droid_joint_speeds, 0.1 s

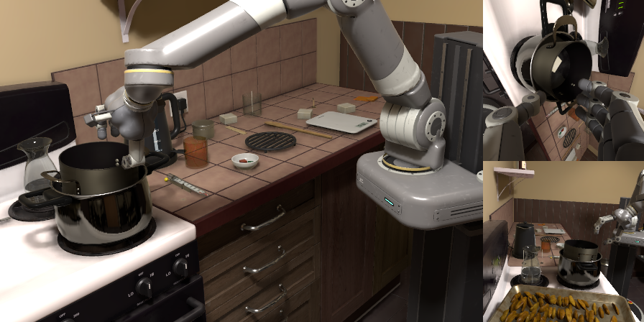R joints -20 30 -20 85 -59 71 77, 709 -129 1168, 20 -68 -71, 17 -69 71, 57, tips 0 -45 177, 30 35 178, 0 35 178, -30 35 178. Torso joints 784. Base. Camera 776 1063 1575, -26 -89 -37, -96 29 -5

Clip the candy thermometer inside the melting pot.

[0.04, -0.15, -0.06, -0.10, 0.22, 0.85, -0.44, 0.67, 0.000, 0.000, 0.000, 0.000, 0.000, 0.000, 0.000, 0.000, 0.000, 0.000, 0.000, 0.000, 0.000, 0.000, 0.000, 0.00]
